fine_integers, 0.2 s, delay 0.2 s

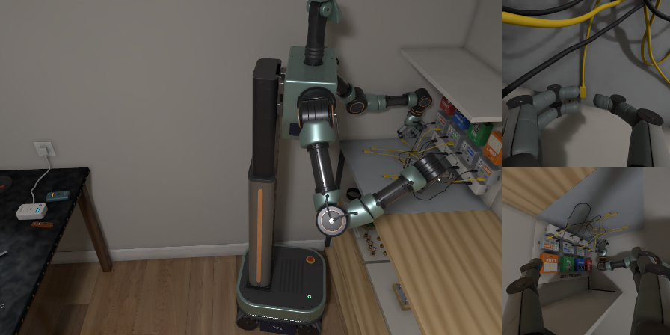R 476 -177 286, 30 76 -58, -93 36 0, 126, tips 0 -75 146, 12 74 147, -12 74 147. L 562 441 37, -6 12 -99, -88 -48 0, 18, tips 0 18 129, 12 -17 131, -12 -17 130. Base. Camera 27 -1311 1096, -12 79 -60, 99 14 0
47625,-17681,28577,-12832,18685,6627,12610,0,-7492,14557,1152,7369,14672,-1151,7370,14671,56245,44068,3750,-26394,15646,1780,1785,0,1804,12935,1151,-1707,13073,-1152,-1674,13042,0,0,0

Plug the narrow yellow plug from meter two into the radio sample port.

47636,-17702,28567,-12825,18685,6636,12610,0,-7487,14560,1152,7360,14675,-1151,7360,14675,56286,44669,2061,-26974,15384,919,1790,0,1838,12934,1152,-1714,13083,-1151,-1661,13047,-4,8,1
